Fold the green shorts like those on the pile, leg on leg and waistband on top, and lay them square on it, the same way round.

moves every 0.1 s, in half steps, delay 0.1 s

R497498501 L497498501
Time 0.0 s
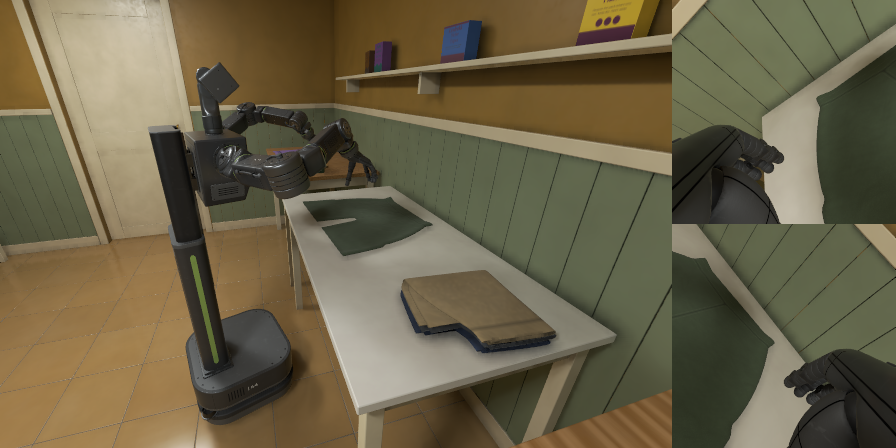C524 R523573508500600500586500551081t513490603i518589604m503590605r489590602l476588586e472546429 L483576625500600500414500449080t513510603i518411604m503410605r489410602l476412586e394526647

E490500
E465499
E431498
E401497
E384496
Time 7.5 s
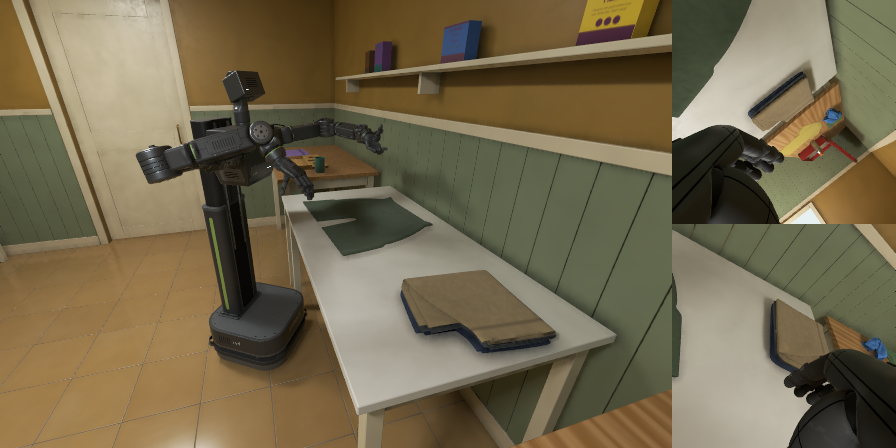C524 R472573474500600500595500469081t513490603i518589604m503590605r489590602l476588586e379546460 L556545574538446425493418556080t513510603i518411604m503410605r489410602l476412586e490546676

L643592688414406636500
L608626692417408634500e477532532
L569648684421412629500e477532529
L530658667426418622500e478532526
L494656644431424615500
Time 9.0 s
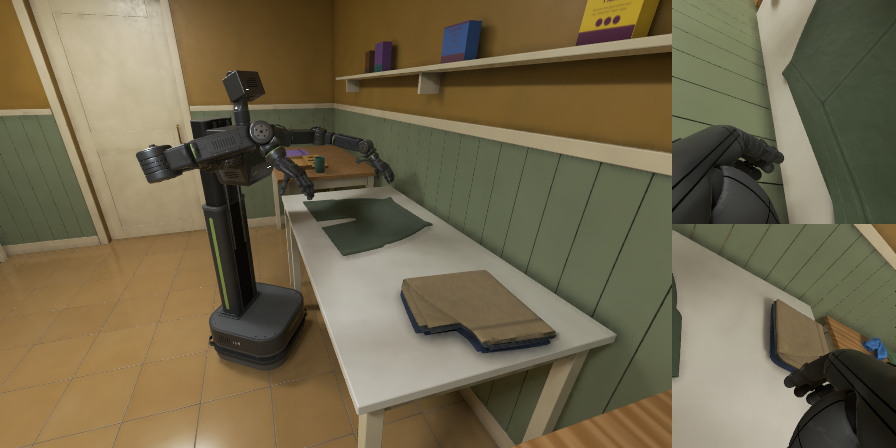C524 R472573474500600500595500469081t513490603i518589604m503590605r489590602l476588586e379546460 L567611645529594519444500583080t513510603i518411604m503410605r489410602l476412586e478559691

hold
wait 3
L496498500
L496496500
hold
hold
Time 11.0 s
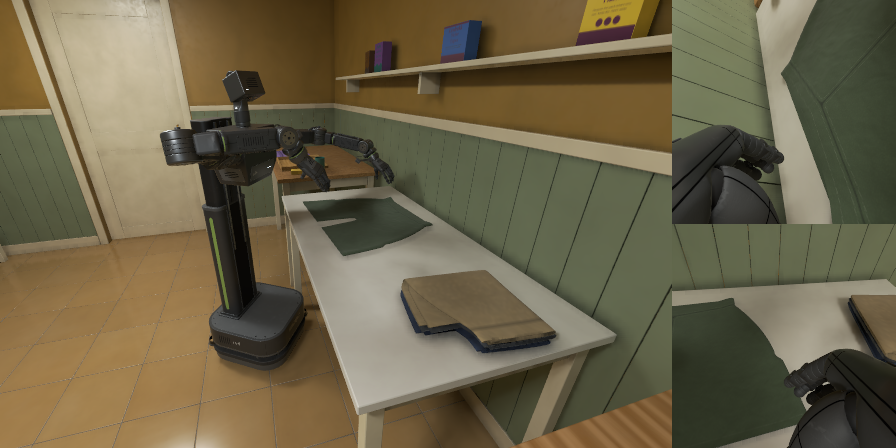C524 R485573517493578563591531473081t513490603i518589604m503590605r489590602l476588586e399534462 L566611645528594519444500583080t513510603i518411604m503410605r489410602l476412586e477559691

R545478755639550596500
R548480748640560621500
R549492737636566648500e666576583
R547512722628568674500
R536544707614566693500
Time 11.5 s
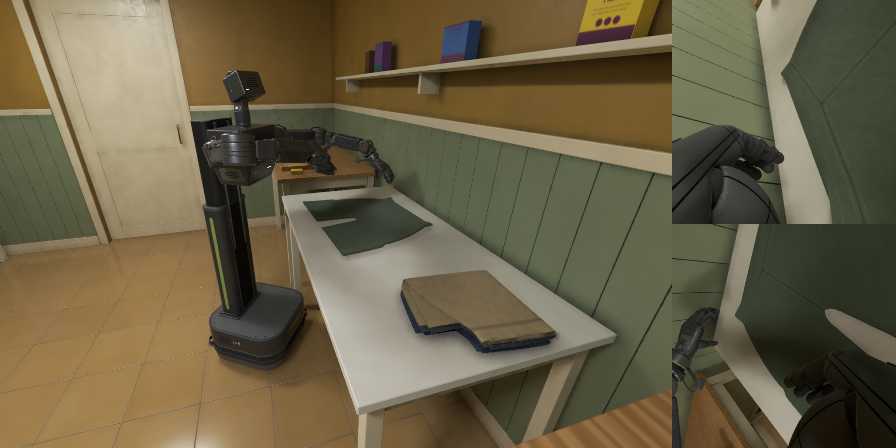C524 R497566574508480598531593516081t513490603i518589604m503590605r489590602l476588586e435540474 L566611645528594519444500583080t513510603i518411604m503410605r489410602l476412586e477559692

R531572680596568698500
R533594644572572684500e585606626
R525612614545574672500e564586625
R498626598523568662500e549566624
R454630590509560654500e536556620
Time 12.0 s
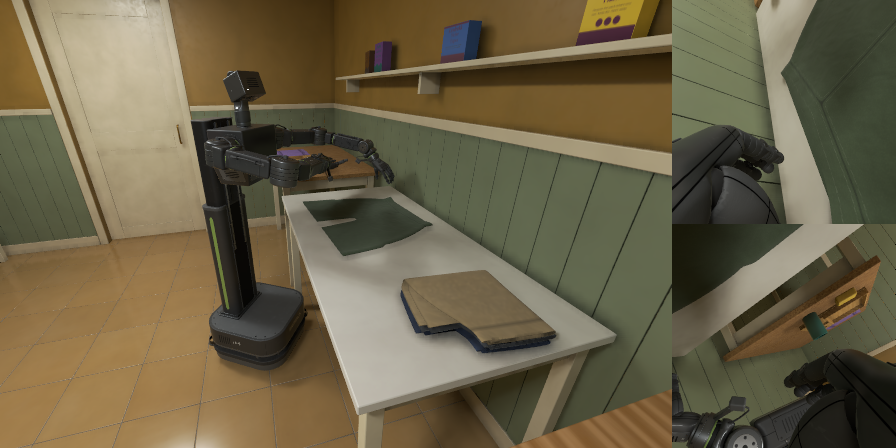C524 R510582611587500550453533582081t513490603i518589604m503590605r489590602l476588586e460563501 L566611646528594519444500583080t513510603i518411604m503410605r489410602l476412586e477559692

R415620585497550644500e525550617
R385600577488540633500e516540610
R368574568482530618500e509532601
R366550555479522601500e504524588
R372528542478514583500e499520576
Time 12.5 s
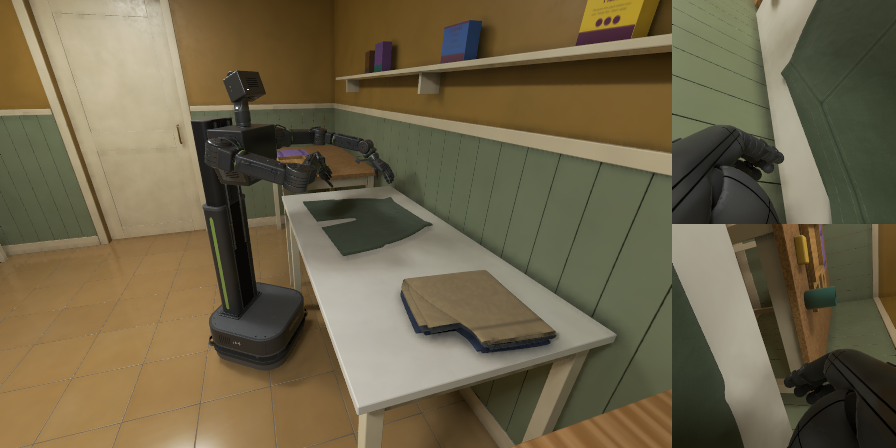C524 R491611629550585517478494597081t513490603i518589604m503590605r489590602l476588586e465574526 L566611646528594519444500583080t513510603i518411604m503410605r489410602l476412586e477559692

R390512530480508566500e497516559
R415504520485504550500
R444498511488502532500
R471498505494500517500
hold
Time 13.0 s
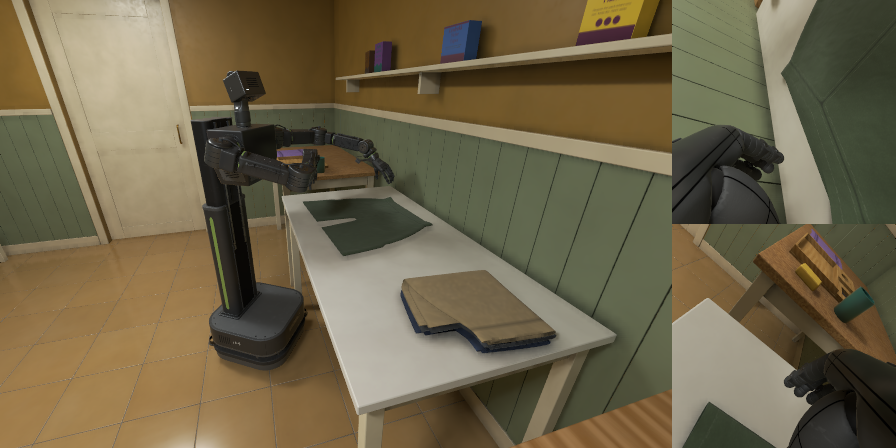C524 R467615636503600501487500599081t513490603i518589604m503590605r489590602l476588586e465578539 L566611646528594519444500583080t513510603i518411604m503410605r489410602l476412586e477559692

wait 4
R496498498
hold
hold
hold
R496504500t500504501i500496501m500496500r500496500l500497502 L499506498t500497501i500504501m500504500r500504500l500503502
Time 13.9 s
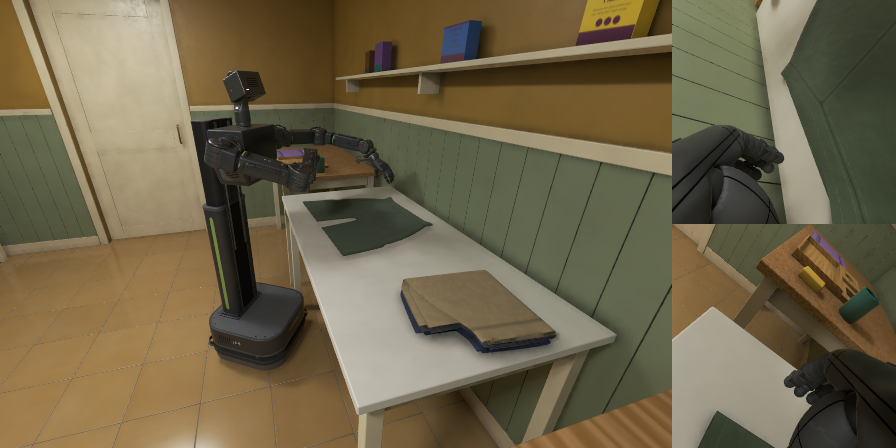C524 R466615636500600500487500599081t513490603i518589604m503590605r489590602l476588586e465578539 L566611646528594519444500583080t513510603i518411604m503410605r489410602l476412586e477559692

R494510501t500509501i500491501m500490500r500491500l500493504 L503512501t500491501i500509501m500509500r500510500l500507504
R495516503t500511501i500487501m500488500r500488500l500491504 L505520502t500488501i500513501m500512500r500512500l500509504
R495520503t500513500i500488500m500488500r500488500l501490504 L507522501500502500500t500488500i500512500m500512500r500512500l501510504
R493524504t500511500i500489500m500488500r500488500l501491502 L507526501498502501500t500489500i500511500m500512500r500512500l501509502
R493526504502498499500t500504500i500500499m500496500r500494500 L510530501498502501500t500496500i500500499m500504500r500506500
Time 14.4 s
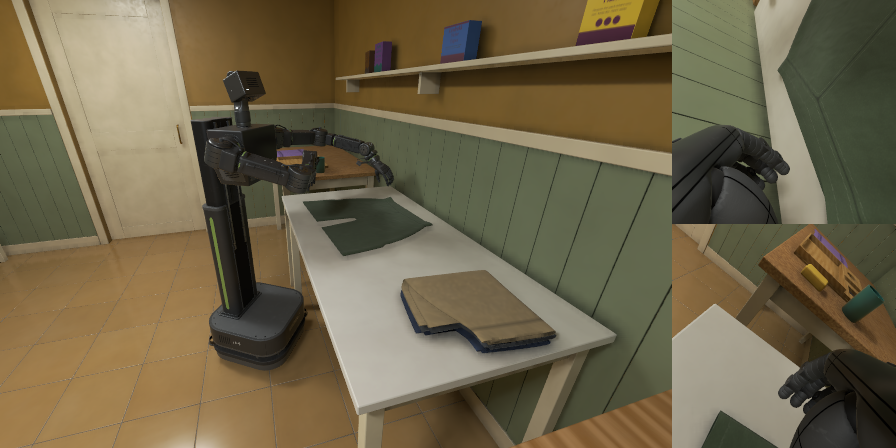C524 R465618637500600500487500599058t513504605i518574606m503575605r490575602l477577591e464579540 L568615646528594519445500583058t513497605i518426606m503425605r490425602l477423591e478560690

R494528506t500510500i500495500m500496500r500494500l500494500 L511532503498502501500t500489500i500505500m500503500r500506500l500506500
R494528506500498500500t500502500i500498500r500498500l500497500 L511534503t500498500i500502500m500502500r500502500l500503500
R492528507500498500500t500504500i500495500m500495500r500497500l500498500 L510536501500502500500t500497500i500505500m500505500r500503500l500502500
R491528505t500511498i500494499m500496499e487528510 L513534502500502500500t500489498i500507499
R493528504t500501500i500498500m500498500e484534509 L511534503t500499500i500502500m500502500
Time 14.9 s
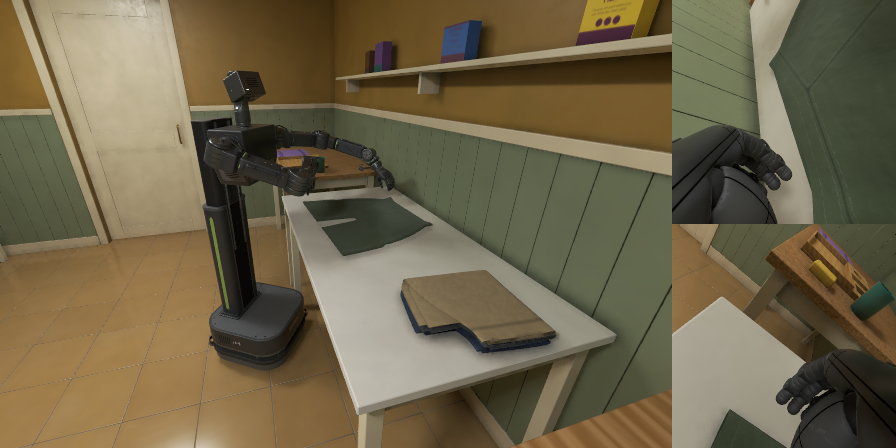C524 R464626638500600500486500599040t513514604i518566605m503567605r490568602l477569591e462584542 L571624647527595517446500584041t513486604i518434605m503432605r490433602l477431591e481565687

R493528504e483534510 L510532501498502501500t500493499i500504500m500503499
R494526506500498500500e484530512 L508530502t500505501i500498501m500501500
R494522506e484528512 L508526502500502500500t500504500i500498500
R495520503e484528509 L507522501500502500500
R495516503e486524508 L504518500
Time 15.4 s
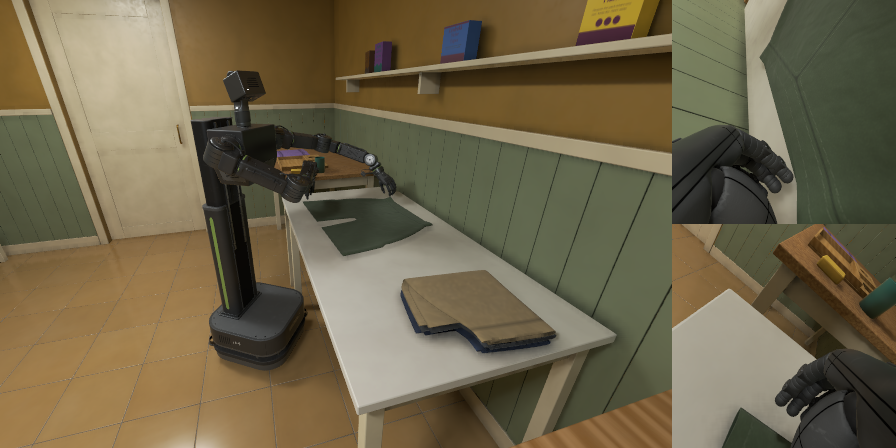C524 R463631640499600500485500599042t513512605i518566605m503567605r490567602l477569591e459590543 L574631648527595516447500585040t513487604i518434605m503434605r490433602l477431591e483568683

Re491514505 L502510499
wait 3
L497498499
hold
R497502499 L497500499
R497506499499500498500 L497502499
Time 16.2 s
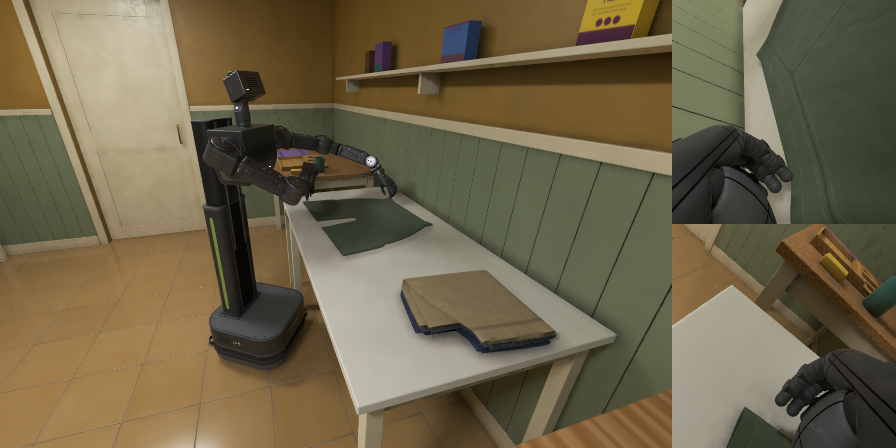C524 R463633640500600500485500599042t513512605i518566605m503567605r490567602l477569591e457593544 L575633648527595516448501585042t513488604i518433605m503434605r490433602l477431591e484569682

R497508499 L497506499497500499500
R497510499 L497510499
R497512499497500499500 L497512499496500498500
R497512499 L497512499496500498500
R497512499e492510507 L497512499495500496500
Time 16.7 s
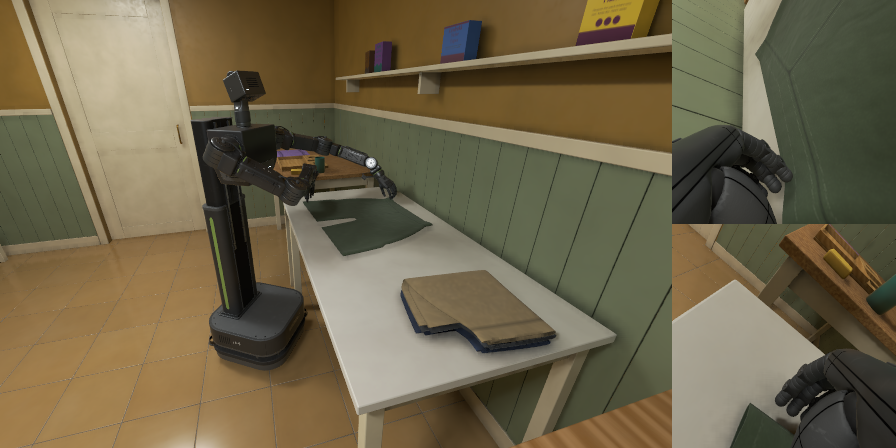C524 R463635640500600499485501599042t513512605i518566605m503567605r490567602l477569591e457593544 L575636648527595514448502585042t513488604i518433605m503434605r490433602l477431591e484571681

R497512499e490516506 L497512499
R499512498497500499500e486518508 L497512499496500498500
R499512498e487518510 L497510499496500498500
R497510499 L497508499
R497508499 L497508499
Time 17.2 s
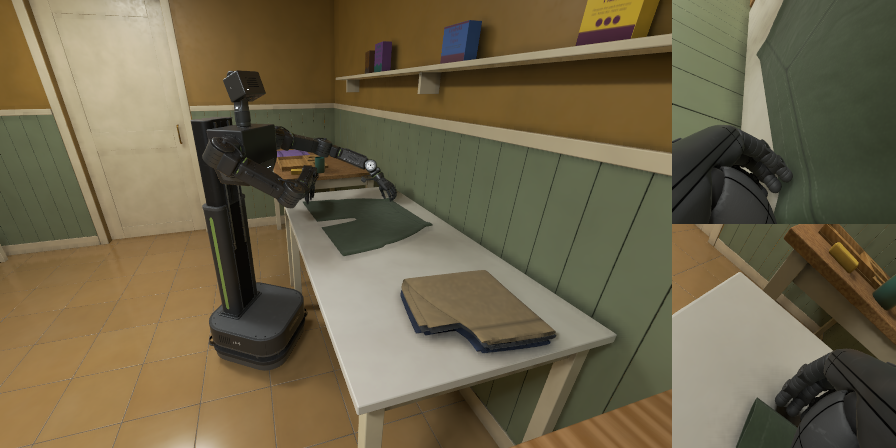C524 R463638640500600497485503599042t513512605i518566605m503567605r490567602l477569591e455597546 L575639648529595511448506585042t513488604i518433605m503434605r490433602l477431591e484573681

L497506499499500498500
R499502498
hold
Lt501500501
hold
Rt500502500i500497500m500497500r500497500l500496500 Lt501497500i500503500m500503500r500503500l500504500
R500502496t500505500i500495500m500495500r500495500l500494500 L499504498t501495500i500505500m500505500r500505500l500506500
Ri500495500m500495500r500495500l500494500 L500504496m500505500r500505500l500506500
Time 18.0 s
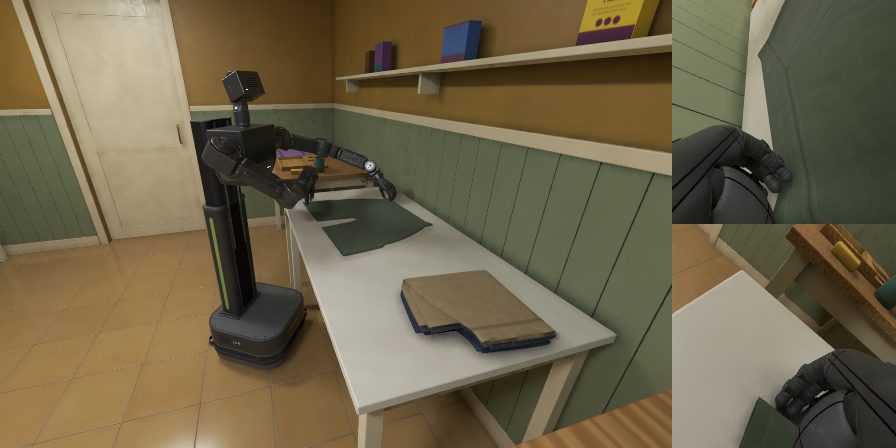C524 R463639640501600497484503599041t512512605i518566605m503566605r490567602l477568591e454597546 L575639648530595511448507585041t512488604i517434605m503434605r490434602l477432591e484574681

R501502493i500495500m500495500r500495500l500494500 L502502492i500505500m500505500r500505500l500506500
R501502493t501505500i500495500m500495500r500495500l500495500 L502502492t501495500i500505500m500505500r500505500l500505500
R500502491i500495500m500495500r500495500l500495500 L502502492t501495500i500505500m500505500r500505500l500505500
R500502491t500505500i500495500m500495500r500495500l500495500 L501502493t501495500i500505500m500505500r500505500l500505500
R500502491t500506500i500494500m500495500r500495500l500495500 L502502495t502494500i500505500m500505500r500505500l500505500
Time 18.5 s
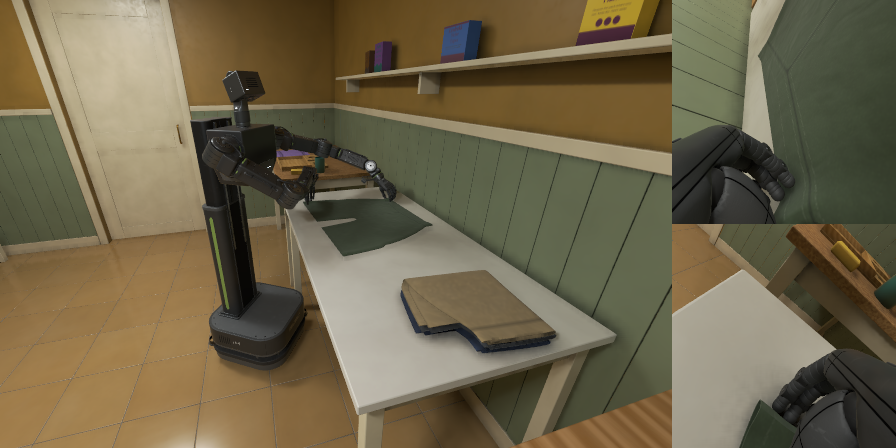C524 R463639639501600497485503599029t513517605i518559605m503558605r490558602l477559591e454598545 L575639647530595511448507585031t511485605i517440605m504443605r490442602l477441591e484574680

Ri500494500m500495500r500495500l500496500 L502502495t502494500i500505500m500505500r500505500l500504500
R501502493t500506500i500494500m500494500r500495500l500496500 L502502495t501494500i500505500m500505500r500505500l500504500
R501502493t500506500i500494500m500494500r500494500l500496500 L502504495t501494500i500505500m500505500r500505500l500504500
R500502491t500507500i500494500m500494500r500494500l500496500 L502504495t501493500i500506500m500506500r500505500l500504500
R500504491t500507499i500493499m500494499r500494500l500496500 L502504495t501493500i500506500m500506500r500506500l500504500
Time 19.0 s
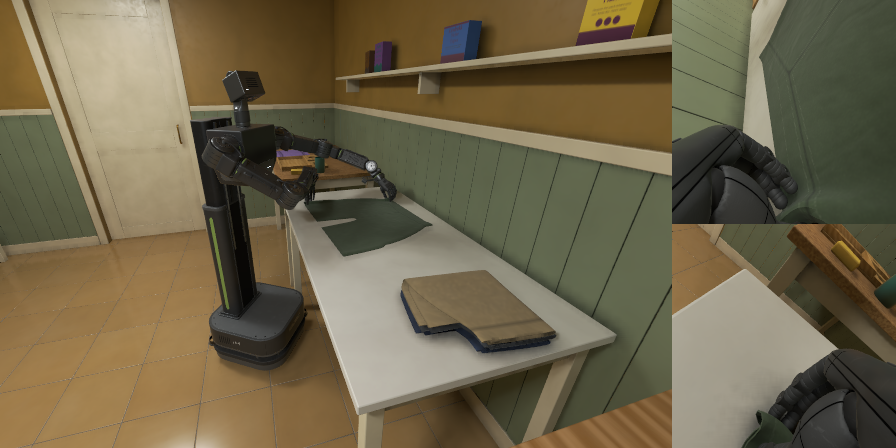C524 R463639637501600497484503599015t512523605i518551606m503551606r490551603l477552591e454598544 L576639646530595510448508585019t512480605i517446606m504450606r490450602l477448591e485574679

R501504493t500508499i500493499m500493499r500494499l500496500 L502504495t501492500i500506500m500506500r500506500l500504500
R501504493t501508499i500494499m500494499r500494499l500496500 L502504495t500492499i501507499m500506499r500506500l500504500
Rt501502499i500495499m500494499r500494500l500495500 Lt500491499i501507499m500507499r500506500l500505500
Ri500495499m500494500r500495500l500495500 Lt500491499i500507499m500506499r500505500l500505500
Ri500495499r500496500l500495500 L498506501501500502500t500493499i500501499l500505500
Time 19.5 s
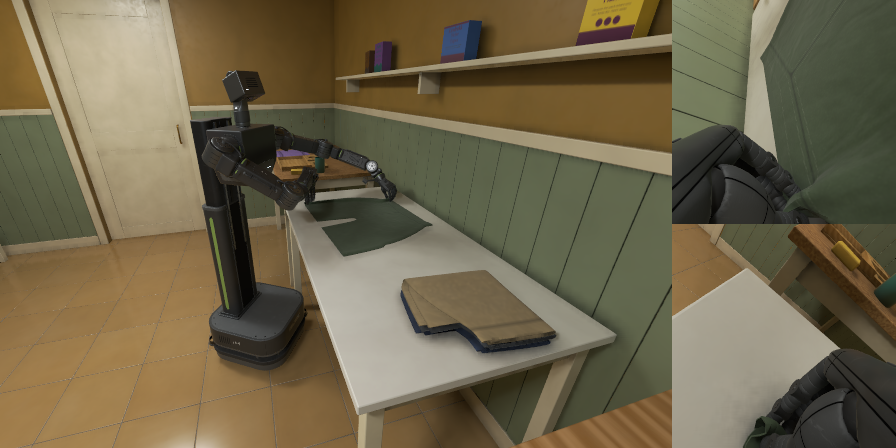C524 R464639636501600497484503599003t512527605i518543605m503544606r489543603l477545592e455598542 L577638644531595510448508585005t513473605i518453606m503457606r489459603l477455592e485575678

Rt501504499i500499499m500499499 Lt501483494i499509497m501506497
Rt502518495i499493497m501496497 Lt504469486i499517493m501510494
Rt504531487i498487493m501492495 Lt505461478i498523489m501513492
Rt506539480i498483491m501489494 Lt505463478
hold
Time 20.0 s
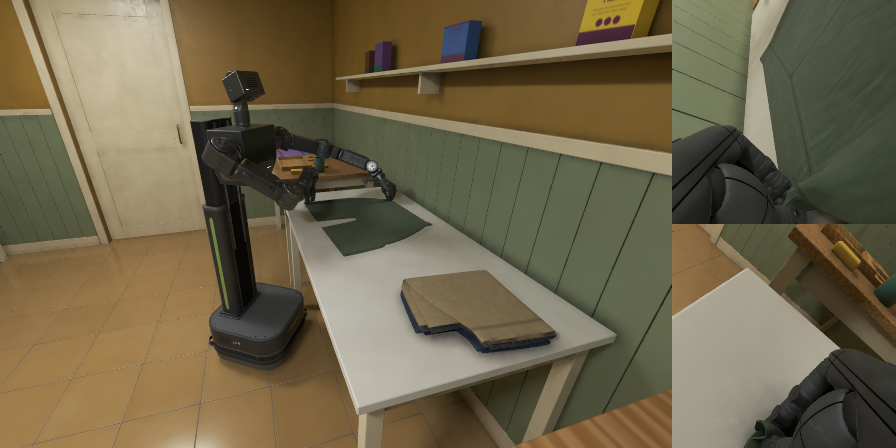C524 R464639636501600497484503599001t512527605i518540605m503541606r489540603l476540592e455598542 L577638644530595510448508585000t513468605i515454606m505458607r490462603l476460592e486575678

Ri498481490
Rm501488493 Lt503466480
Rt506537480i498480489
R499502498m501487493 L496506500
R500492496 L497502499
R501480493 L496496498
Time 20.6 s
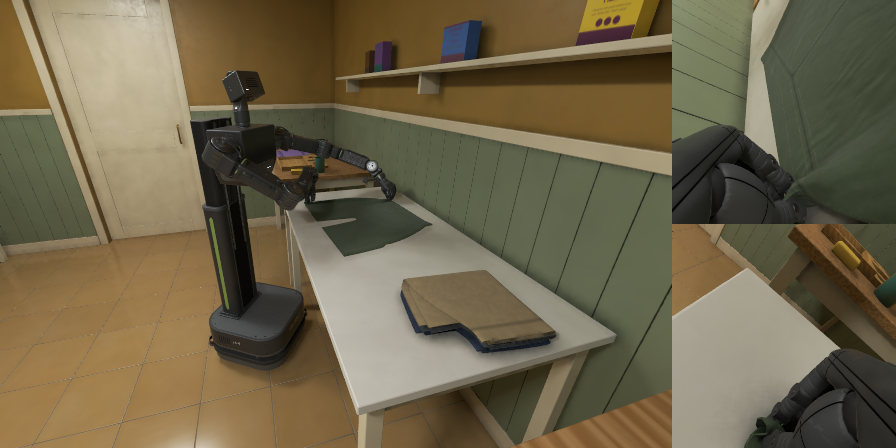C524 R464639636501600497484503599000t511529604i518541605m503542606r489540603l476540592e455598542 L577638644530595510448508585000t515466604i518453606m504460606r490462603l476460592e485575678

R501466490500500500500 L498490497503500501500
R503458485 L497484495
R504452482i497479489 L499478494503502498500
R504448479e521466481 L498472492
R505444476e528452477 L500470491
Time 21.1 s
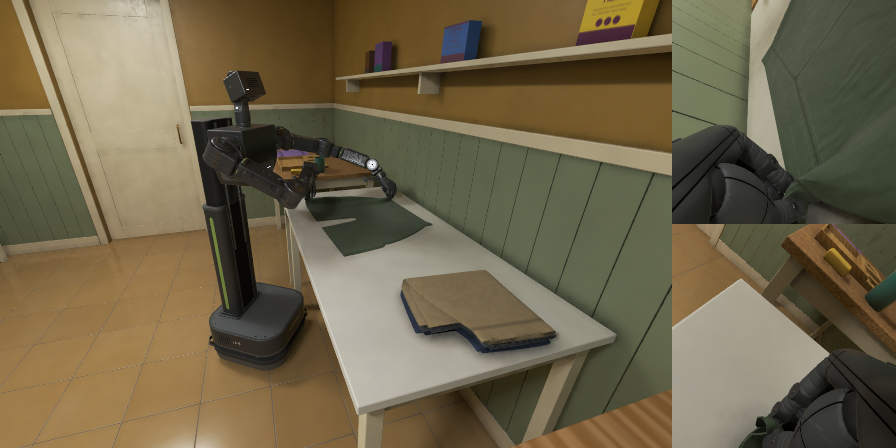C524 R465630633501600497484503599000t511530604i518542605m503542607r489539603l476540592e457595540 L577636644530595511449506585000t515465604i518453606m504460606r490462603l476460592e485573679

R505442472t506537479m501486492e533440472 L500470491503500501500
R509440467e531436469 L501470490504500500500
R510438465e529432465 L500470488
R511438459e525432463 L501470486503502498500
R512440456e520432459 L501470486
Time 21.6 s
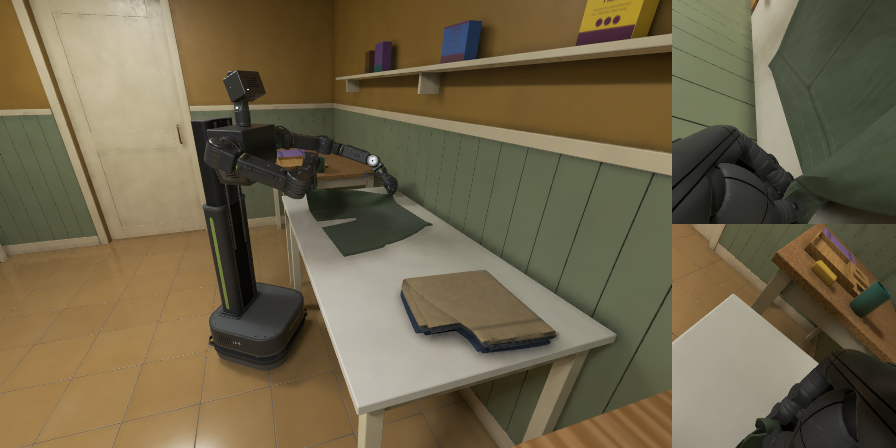C524 R467617626501600497484503599000t511530604i518541605m504542607r489539603l476540592e463582533 L578629642531594513449505586000t515465604i518453606m504460606r490462603l476460592e486570679

R513442454e516432459 L501470486503502498500
R513444454e509440456 L503472485
R514448451e506440458 L502476483504500500500
R515454450e501446453 L502476483504500500500
R514458448 L502478483
